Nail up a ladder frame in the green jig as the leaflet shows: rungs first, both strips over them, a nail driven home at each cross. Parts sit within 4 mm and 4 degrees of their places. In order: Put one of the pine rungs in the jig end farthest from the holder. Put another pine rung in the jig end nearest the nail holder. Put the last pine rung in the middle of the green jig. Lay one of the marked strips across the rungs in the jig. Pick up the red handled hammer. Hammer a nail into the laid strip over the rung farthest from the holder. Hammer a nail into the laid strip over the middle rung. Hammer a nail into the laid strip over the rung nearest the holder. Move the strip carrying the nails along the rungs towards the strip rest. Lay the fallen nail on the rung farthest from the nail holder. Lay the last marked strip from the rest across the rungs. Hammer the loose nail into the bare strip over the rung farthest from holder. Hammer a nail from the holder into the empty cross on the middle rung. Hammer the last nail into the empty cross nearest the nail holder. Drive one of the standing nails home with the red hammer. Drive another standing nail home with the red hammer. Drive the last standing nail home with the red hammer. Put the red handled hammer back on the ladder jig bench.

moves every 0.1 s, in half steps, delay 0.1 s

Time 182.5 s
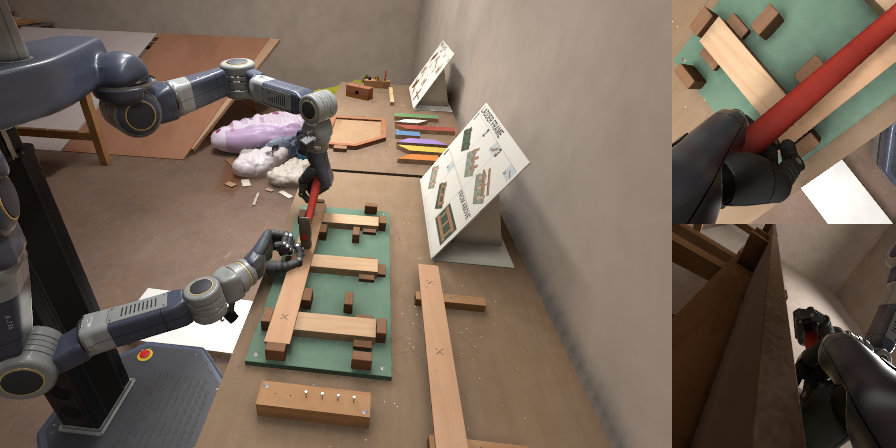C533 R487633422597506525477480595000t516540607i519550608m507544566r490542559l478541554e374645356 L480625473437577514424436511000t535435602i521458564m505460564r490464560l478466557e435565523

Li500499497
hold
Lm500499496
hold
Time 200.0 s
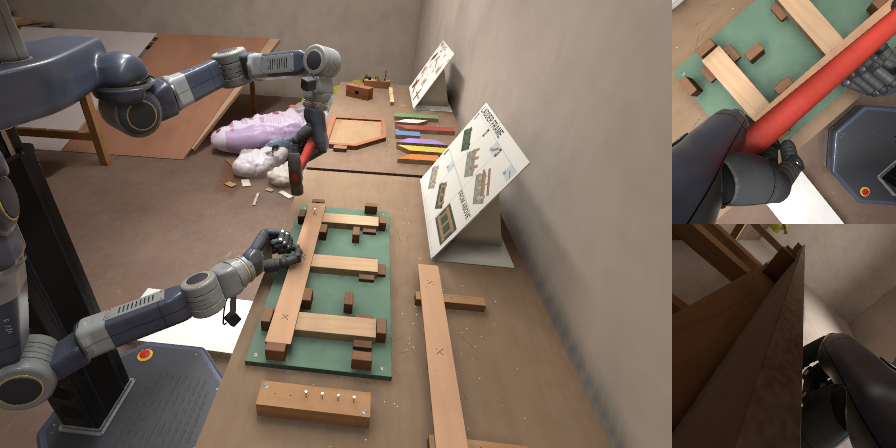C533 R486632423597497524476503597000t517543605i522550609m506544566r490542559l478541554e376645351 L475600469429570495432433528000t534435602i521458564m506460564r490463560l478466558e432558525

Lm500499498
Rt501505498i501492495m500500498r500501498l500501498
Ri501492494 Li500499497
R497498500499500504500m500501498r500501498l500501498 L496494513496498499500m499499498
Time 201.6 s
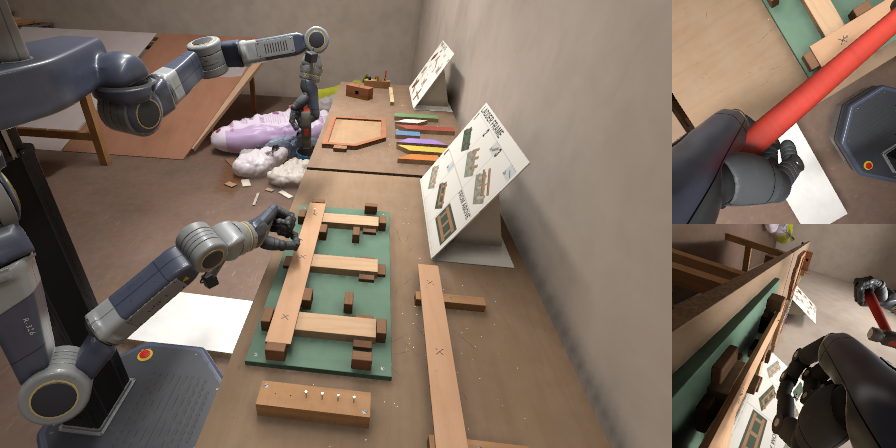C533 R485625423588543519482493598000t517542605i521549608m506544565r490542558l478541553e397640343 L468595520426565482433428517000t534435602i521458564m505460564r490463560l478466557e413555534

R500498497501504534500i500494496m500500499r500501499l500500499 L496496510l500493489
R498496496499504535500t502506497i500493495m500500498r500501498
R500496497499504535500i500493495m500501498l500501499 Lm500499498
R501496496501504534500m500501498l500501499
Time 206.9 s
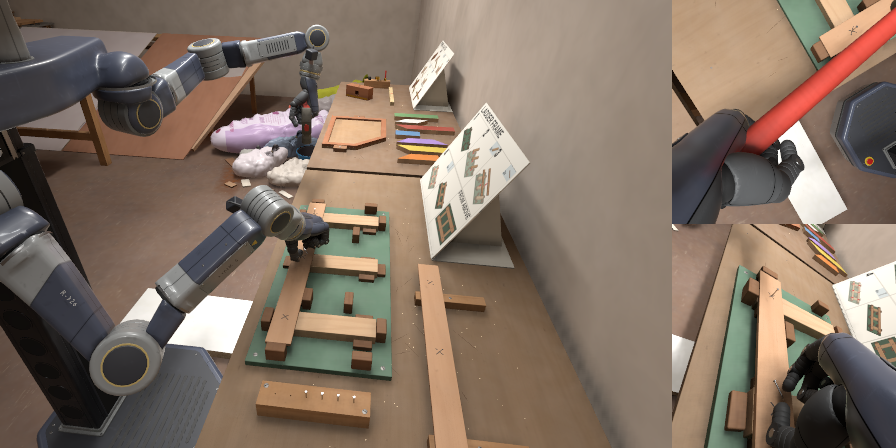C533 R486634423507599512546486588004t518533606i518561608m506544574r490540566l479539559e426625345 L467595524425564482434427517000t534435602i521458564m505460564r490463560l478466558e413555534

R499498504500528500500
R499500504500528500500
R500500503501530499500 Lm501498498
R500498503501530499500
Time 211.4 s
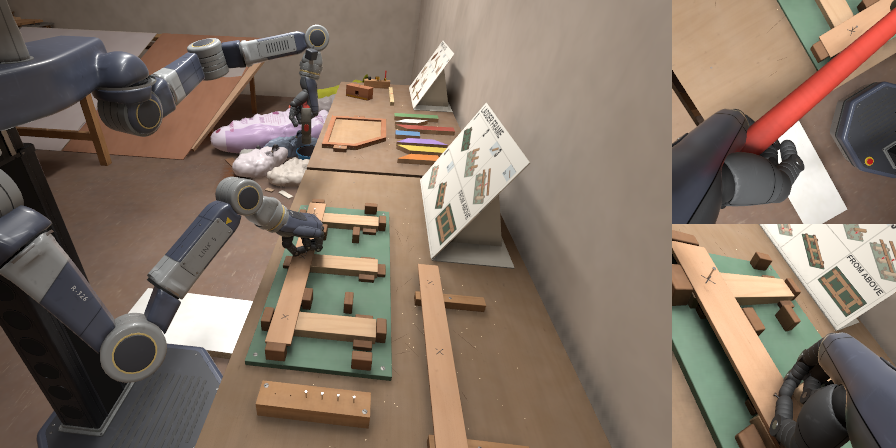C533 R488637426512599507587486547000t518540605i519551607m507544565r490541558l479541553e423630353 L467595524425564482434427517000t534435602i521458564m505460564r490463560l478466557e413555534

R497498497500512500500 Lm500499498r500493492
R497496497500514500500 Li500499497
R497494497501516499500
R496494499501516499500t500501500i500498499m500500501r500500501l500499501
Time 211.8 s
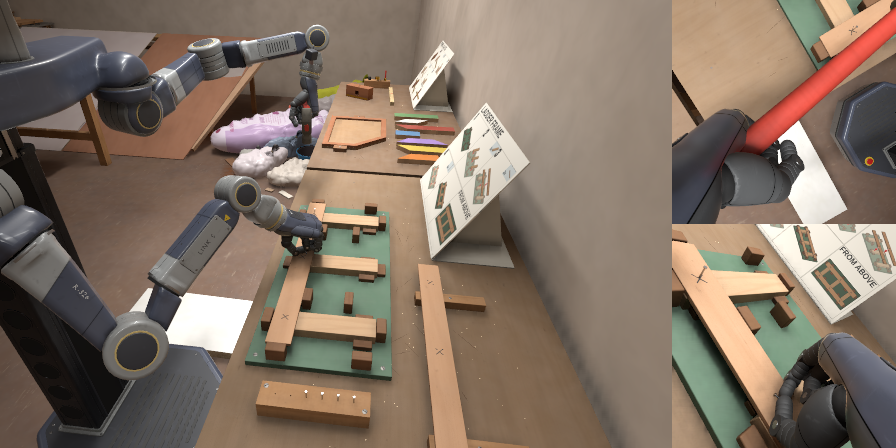C533 R488637426512599506591487540000t518540605i519551607m507544565r490542558l478541552e423630354 L467595524425564482434427517000t534435602i521458564m506460564r490463560l478466557e413555534

R496496499500518500500m500500502
R496496496499526499500r500500502l500499502 Li499499497
R496498496499532499500m500500502
R494498497500534500500l501500501
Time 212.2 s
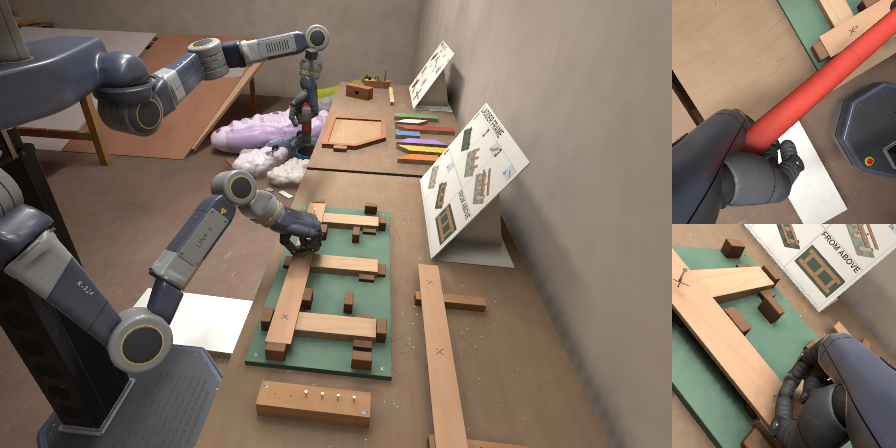C533 R487636425514599504596486525000t518539606i519551607m507544566r490542559l478540553e423630357 L467595524425564482434427517000t534435602i521458564m506460564r490463560l478466557e413555534

R496498496500536500500 Lr499493492l499494490
R496498496500536500500 Lm499499498
R496498496500536500500
R497498497500536500500
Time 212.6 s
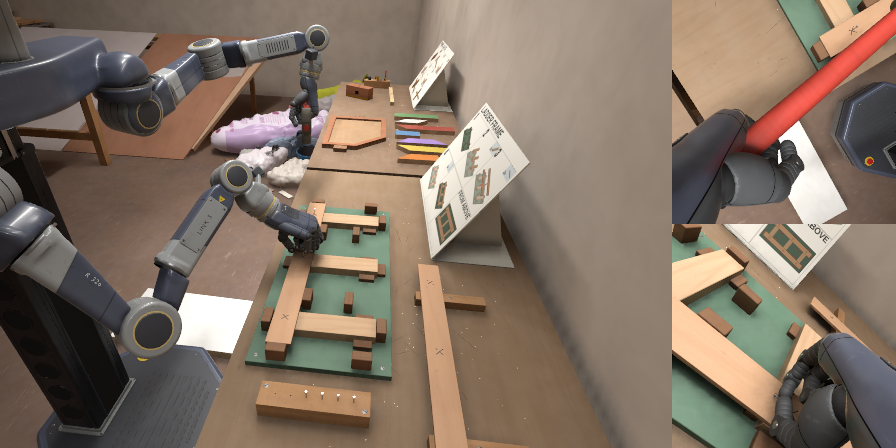C533 R487636425514599500599486498000t518539606i519551607m507544568r490542560l479540554e425628363 L467595524425564482434427517000t534435602i520458564m505460564r490463560l477466557e413555534

R497498497500536500500 Lm500499498
R496500496499536499500 Li500499497
R496498496499536499500 Ll500493490
R494498497500534500500e513480529 Li501499496
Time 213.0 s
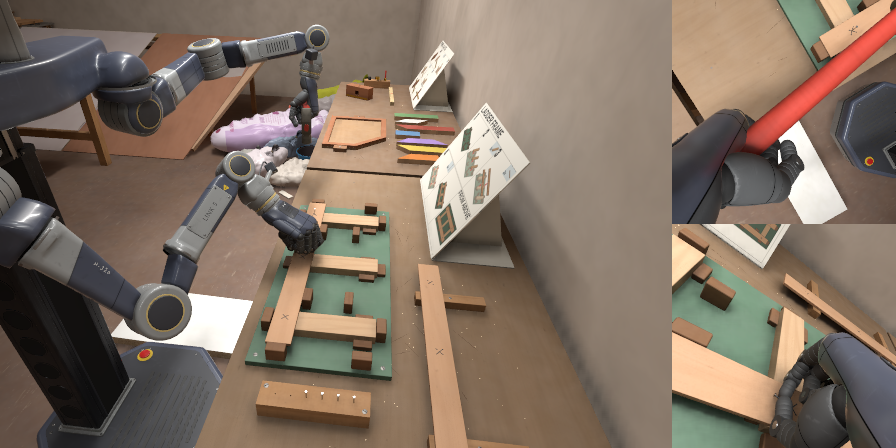C533 R486636424514599496595486471000t518539606i519551607m507544568r490542560l479540554e427626370 L467595524425564482434427517000t534435602i520458564m505460564r490463560l477466557e413555534

R496498496500532500500
R497500497500528500500
R497500497500520500500
R497500497500514500500t500502499 Lm501499498
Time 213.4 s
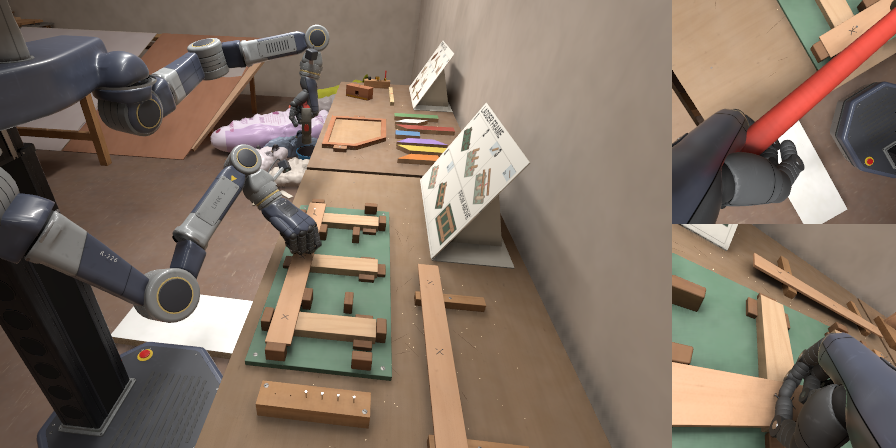C533 R486636424512599493585486449000t518539606i519551607m507544568r490542560l479540554e429623376 L467595524425564482434427517000t534435602i521458564m505460564r490463560l478466557e413555534

R497500497500510500500
R497502497500510500500
R497502497500508500500 Li500499497m500499498
R497500497500508500500m500500499
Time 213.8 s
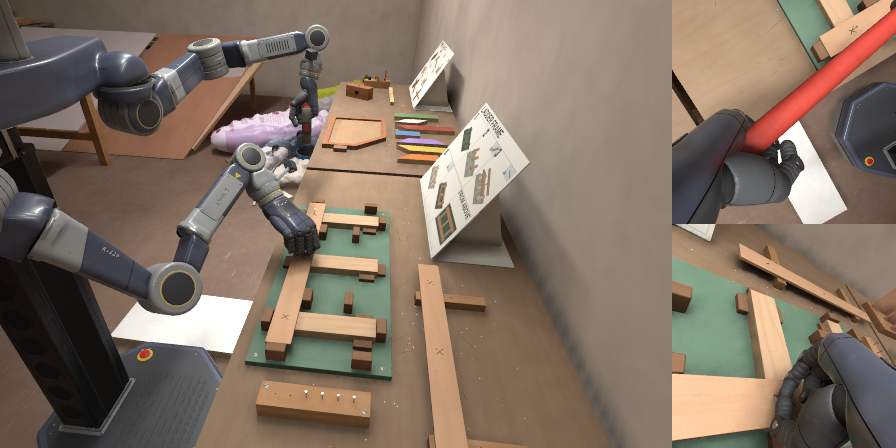C533 R486636423511599492579486441000t518539606i519551607m507544568r490542560l479540554e429622378 L467595524425564482434427517000t534435602i521458564m506460564r490463560l478466557e413555534

R497500497500510500500e495500514
R499502499500508500500r500500499l500500499e486504520 Li499499497r499494491
R499502499500506500500i500497499e483506520 Ll500493489
R497502497500504500500t501503499e490504513
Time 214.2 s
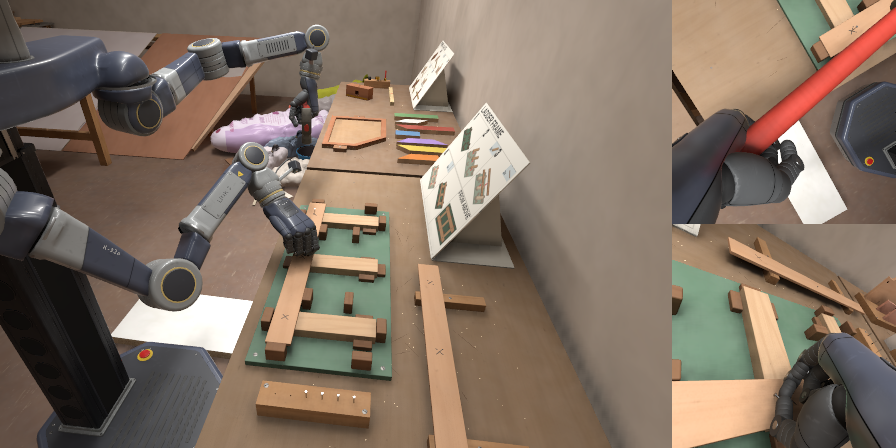C533 R486637423511599491575486436000t517539606i519551607m507544567r490542560l479540554e428622381 L467595524425564482434427517000t534435602i521458564m506460564r490463560l478466557e413555534

Ri501497498m500500499r500500499
Rm500501498r500501499l500501499 Lm499499498
hold
Rt500502499i500498499 Li500499497
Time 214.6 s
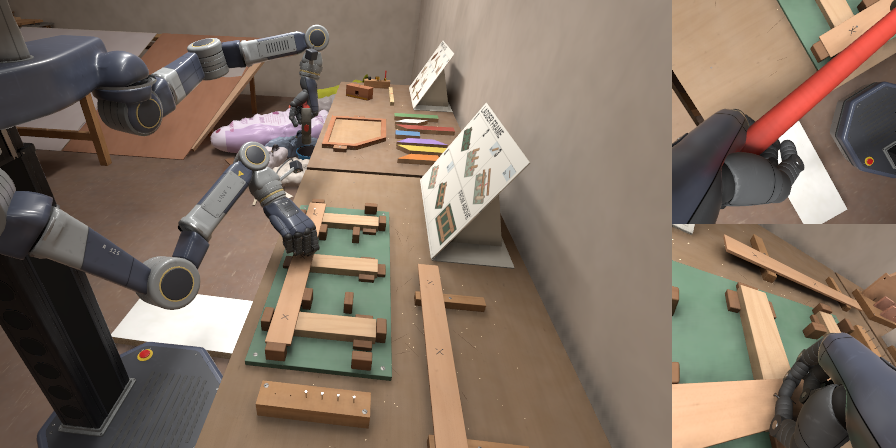C533 R485637423510599491574486434000t518539606i520551607m507544566r490542559l478541553e427622383 L467595524425564482434427517000t534435602i520458564m505460564r490463560l478466557e413555534

Rt500501500i500499500m500499501r500499500l500499500 Ll500493490
Rt500499500i500501500l500499501
Rt500497500i500502500 Li501499496r500493492
Rt500496500i499504500 Lm500499498
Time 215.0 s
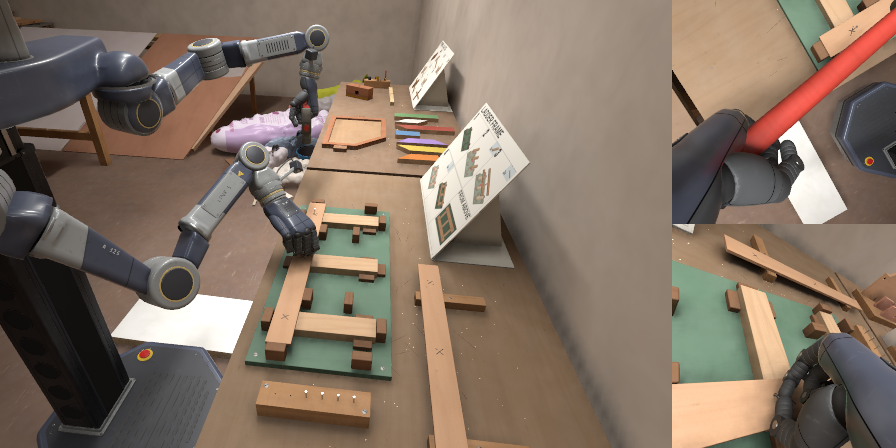C533 R485637423510599491574486434000t518539606i520551607m507544566r490542558l478540553e427622383 L467595524425564482434427517000t534435602i520458564m505460564r490463560l478466557e413555534

Rt500494502i499505500
Rt500491502i499508500m500500504r500500502l501499502 Lm501498498
Rt500491503m500500502l501498503 Ll499493490
Rt500491503i499503501m499500506r500498504
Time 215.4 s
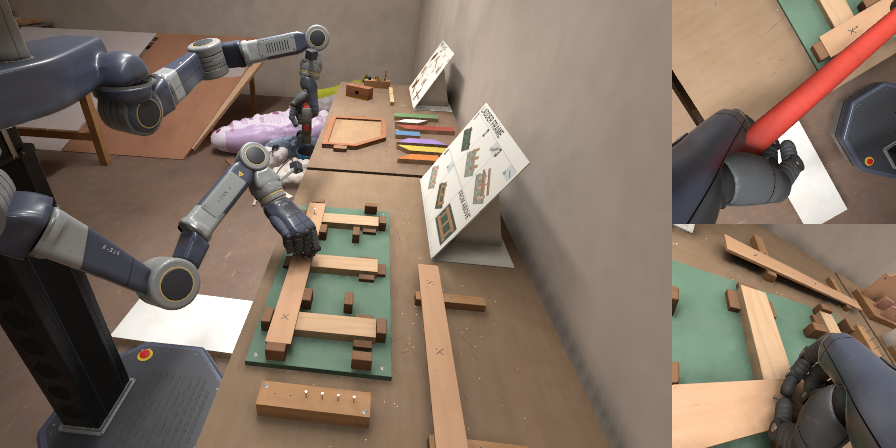C533 R486637423510599491574486434000t518536605i519557607m507544567r490541559l478540554e427622383 L467595524425564482434427517000t534435602i521458564m505460564r490463560l478466557e413555534

R497502500t500492503m499500505r500498504l501499502 Li500499497m500499498
Rm500500502l501500502
Rt500494503m500500502r500500502 Ll500493490
R497502500r500500502l500500501
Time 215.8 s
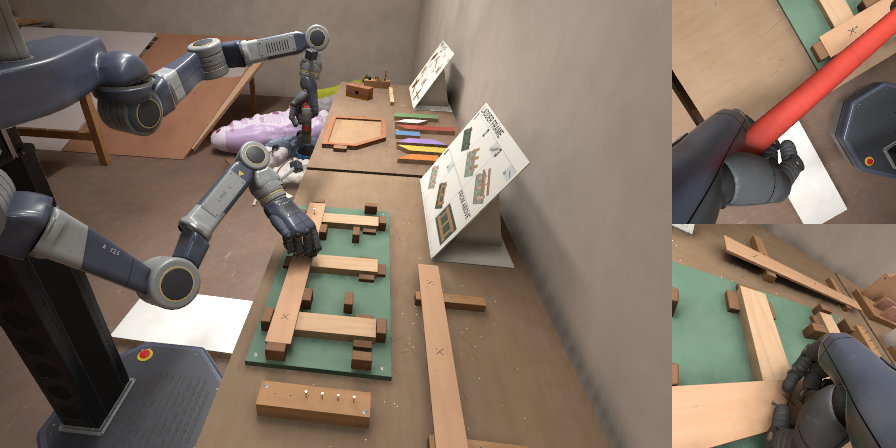C533 R486636423510599491574486434006t517531605i518561608m506543572r490539564l479538557e427622383 L467595524425564482434427517000t534435602i521458564m506460564r490463560l478466557e413555534

R497494500l500500501e492504512 Li499499497r499493492
R496486499500498500500r500501501e483508520
R496486499500490500500r500501501l500501501e486510506
R497492497499480499500t500505499
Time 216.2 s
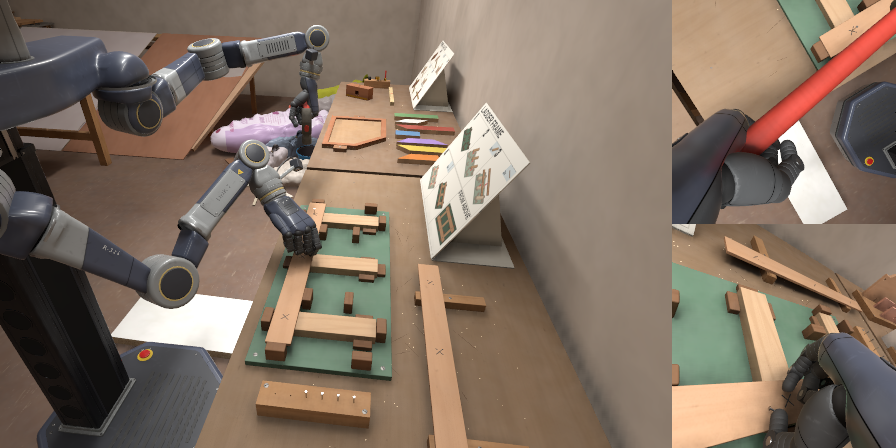C533 R486635423510599491574486435010t517526608i518561608m506543574r490540565l479538559e425623385 L467595524425564482434427517000t534435602i520458564m506460564r490463560l478466557e413555534

R498498496499472499500t500507499
R499498499501466499500 Lm499499498
R497498497501464499500t500503499 Li500499497
R497498497500464500500
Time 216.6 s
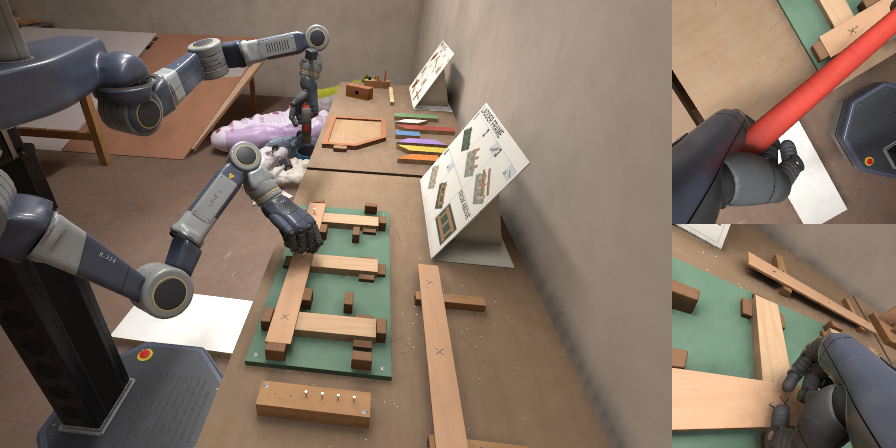C533 R486634423512599493586486451005t517532607i518561608m506543574r490540566l479539559e423626381 L467595524425564482434427517000t534435602i520458564m505460564r490463560l478466557e413555534

R499498499500462500500 Lm500499498
R499498499500462500500 Li501499496
R497498497500464500500
R497498497500464500500 Ll499493490
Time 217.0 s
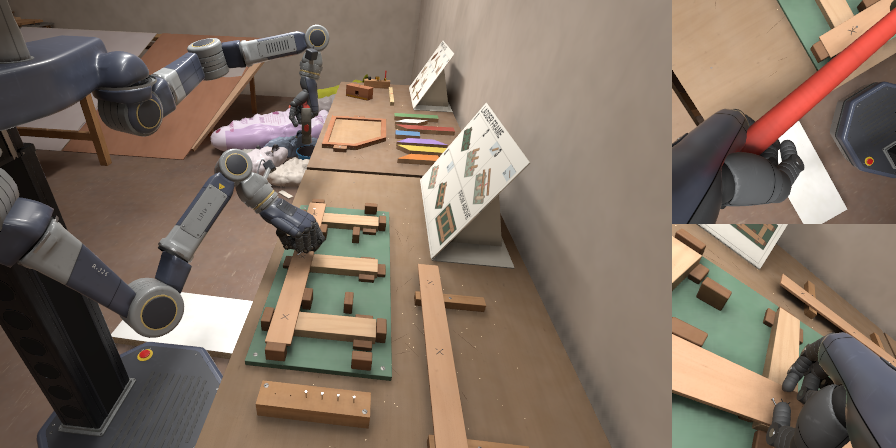C533 R486634424514599496596486478004t517533606i518561608m506543574r490540566l479539559e420630374 L467595524425564482434427517000t534435602i521458564m505460564r490463560l478466557e413555534

R497498497501462499500
R499498499501462499500
R499498499500464500500
R498498496500464500500 Li500499497m501499498
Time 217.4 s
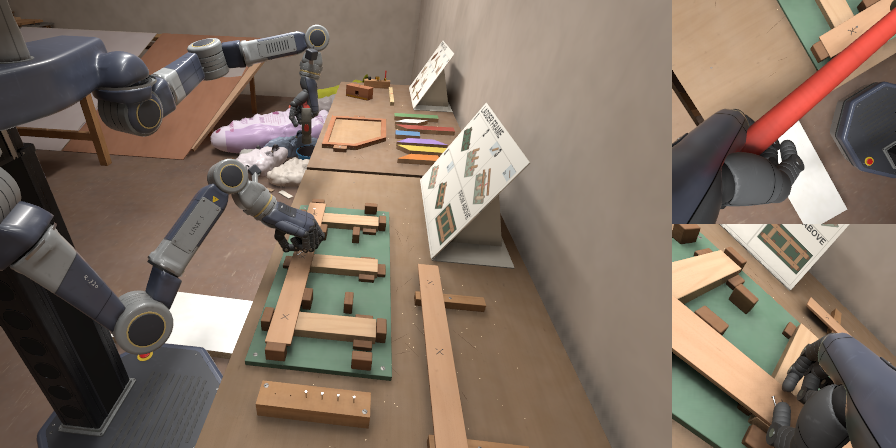C533 R486634424514599500599486506004t517533606i518561608m506543574r490540566l479539559e417633368 L467595524425564482434427517000t534435602i521458564m505460564r490463560l478466557e413555534

R498500496501464501500
R499498499501464501500
R499498499500462500500 Ll500493490
R497498497501462499500
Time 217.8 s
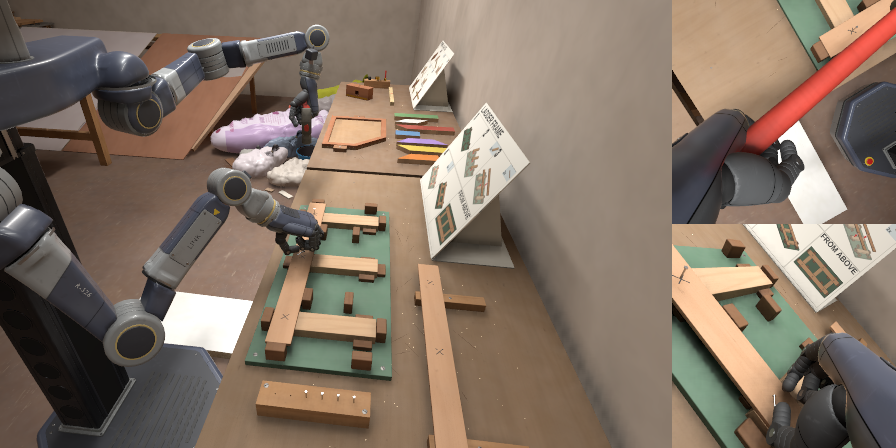C533 R486634424513599504593486533004t517533606i518561608m506543574r490540566l479539559e416634364 L467595524425564482434427517000t534435602i521458564m506460564r490463560l478466557e413555534

R498498496501464499500 Li499499497m500499498
R500498497500464500500
R500498497500464500500
R499498499501464501500 Lm499499498
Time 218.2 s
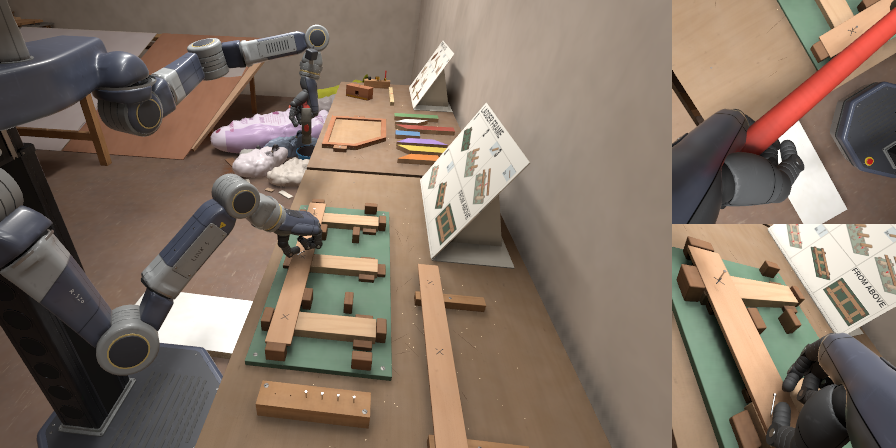C533 R486634424512599508580486558004t517533606i518561608m506543574r490540566l479539559e416634360 L467595524425564482434427517000t534435602i520458564m506460564r490463560l478466557e413555534

R499500499501462501500
R497500497500462500500
R497500497500464500500e519484485 Li500499496l500493491
R499498499500464500500 Lr499494491
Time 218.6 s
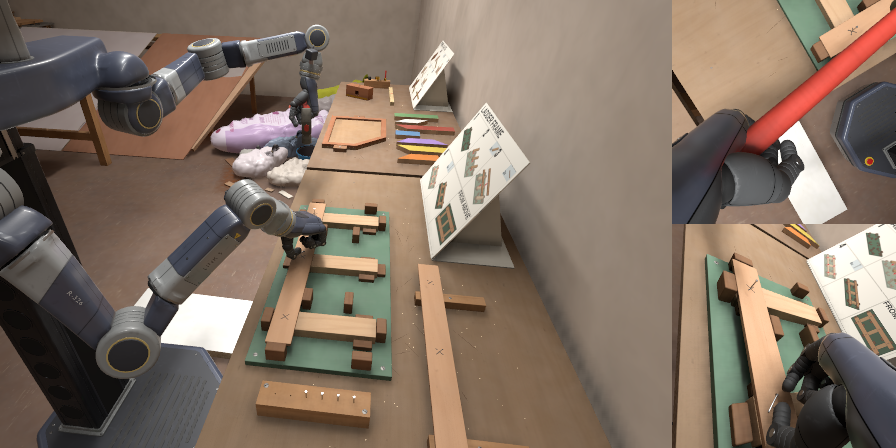C533 R486634424509599511560486579004t517533606i518561608m506543574r490540566l479539559e419633358 L467595524425564482434427517000t534435602i520458564m505460564r490463560l478466557e413555534

R499498499500462500500
R499500499500464500500 Li501499496
R499500499500464500500
R496500499501462501500 Lm501499497l499493490
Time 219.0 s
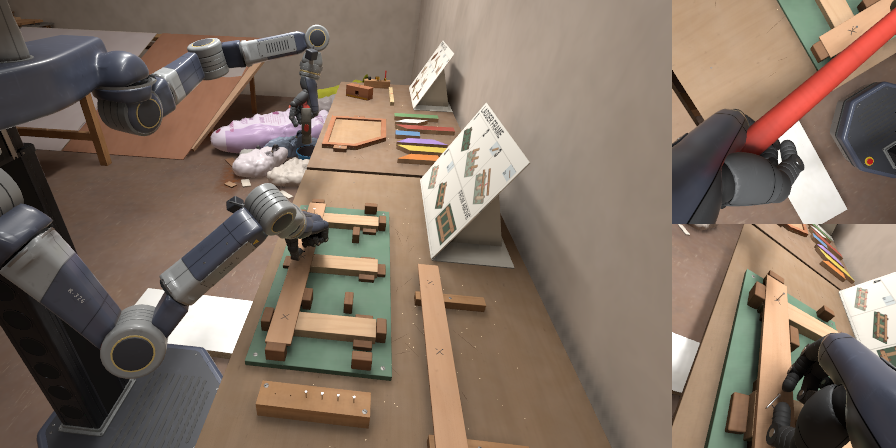C533 R486634424505599512536487592004t517533606i518561608m506543574r490540566l479539559e424629355 L467595524425564482434427517000t534435602i521458564m505460564r490463560l478466558e413555535

R496498499501462501500
R497498500500464500500
R499500499500464500500 Li500499497
R499500499500464500500 Lm500499498
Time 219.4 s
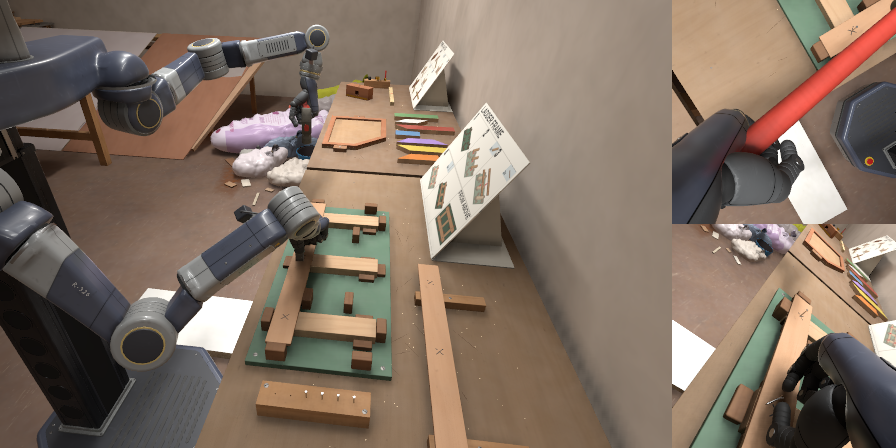C533 R485634424501599513508487599004t517533606i518561608m506543574r490540566l479539559e429624356 L467595524425564482434427517000t534435602i521458564m506460564r490463560l478466557e413555535

R499500499500464500500 Lr500493492
R497500500500462500500 Ll500493490
R497498500500462500500
R497498500500464500500
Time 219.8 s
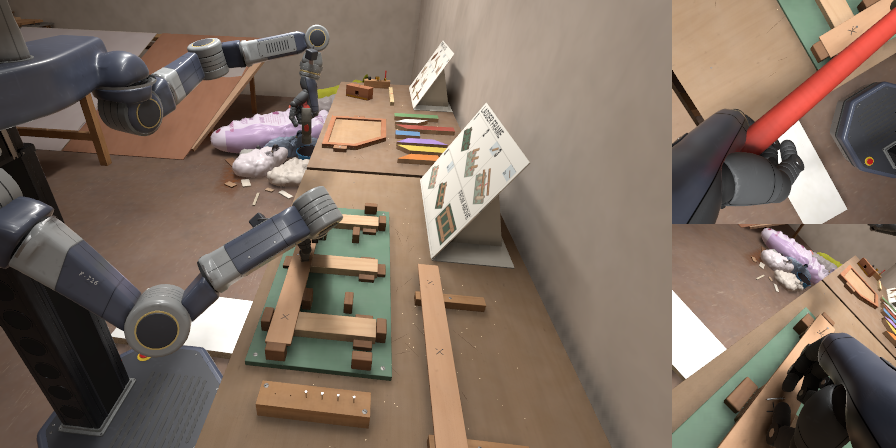C533 R485635424497599513479486597004t517533606i518561608m506543574r490540566l479539559e435618358 L467595524425564482434427517000t534435602i521458564m506460564r490463560l478466557e413555535

R497500500500464500500
R497500497500464500500 Li499499497m499499498
R496498499500464500500
R497498500500468500500
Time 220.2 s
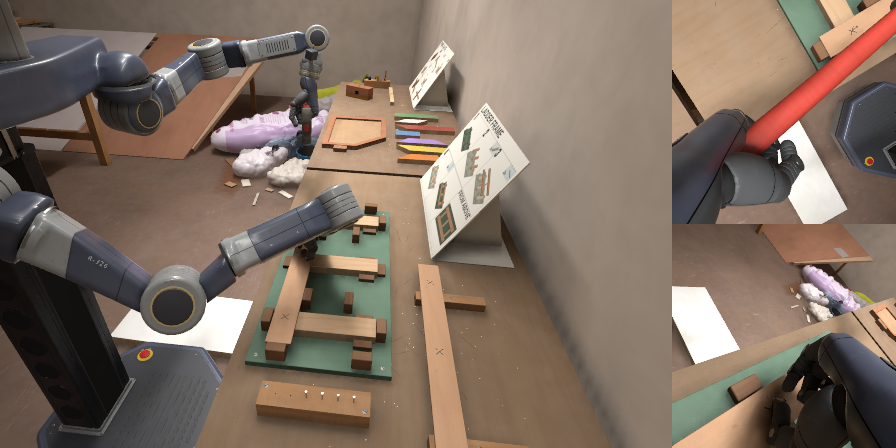C533 R485635425493599512453486587004t517533606i518561608m506543574r490540566l479539559e441610362 L467595524425564482434427517000t534435602i521458564m506460564r490463560l478466558e413555535

R497498500500474500500 Lm500499498
R499498499501482499500
Lr499493492
R497500497500498500500 Li500499497
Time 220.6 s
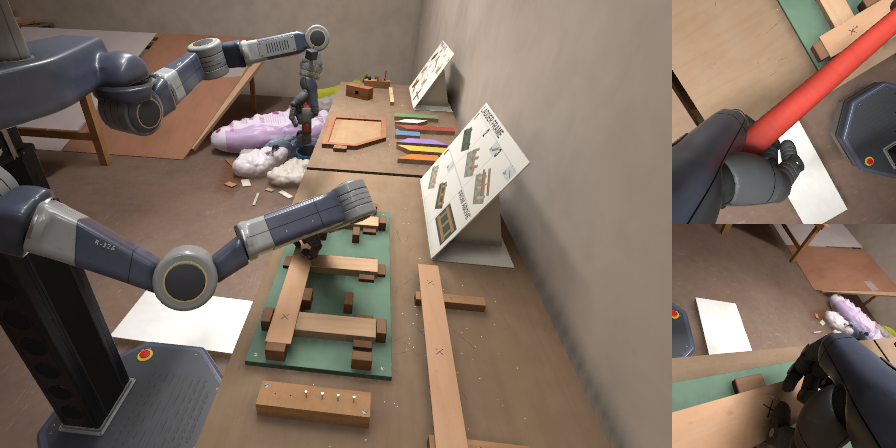C533 R485635425491599511436486576004t517533606i518561608m506543574r490540566l479539559e444603366 L467595524425564482434427517000t534435602i520458564m505460564r490463560l478466558e413555535

hold
hold
R493500499499498499500 Li501499496
R490502499499494499500
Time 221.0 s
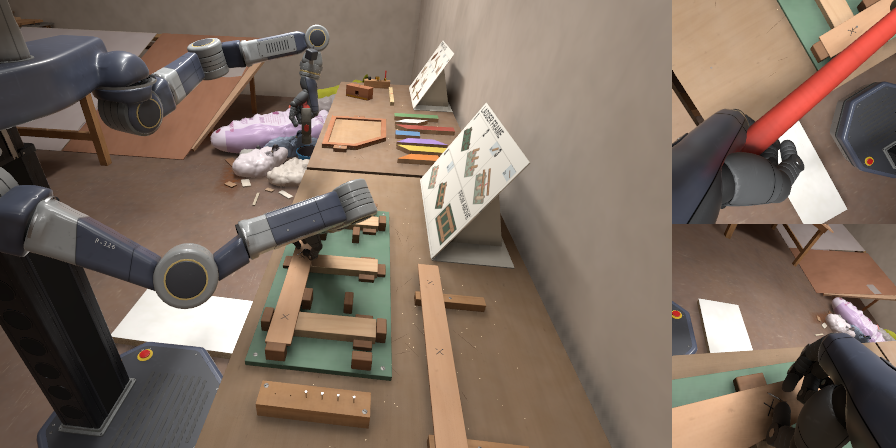C533 R485635425491599511436486575004t517533606i518561608m506543574r490540566l479539559e444603367 L467595524425564482434427517000t534435602i520458564m505460564r490463560l478466558e413555535

R490504499500494500500
R491506497 Lm501499498
hold
hold
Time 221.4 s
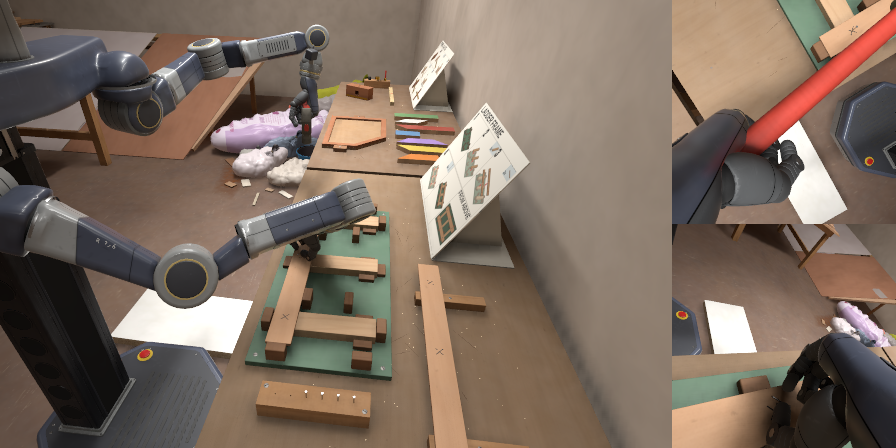C533 R484636425491599510433487573004t517533606i518561608m506543574r490540566l479539559e444604367 L467595524425564482434427517000t534435602i521458564m505460564r490463560l478466558e413555535

Lm500499498
Li500499497
Lr499494491
R496500499
R496502499
Li499499497l499494490
Lm499499498
hold
R499502499500498500500
Ll500493490
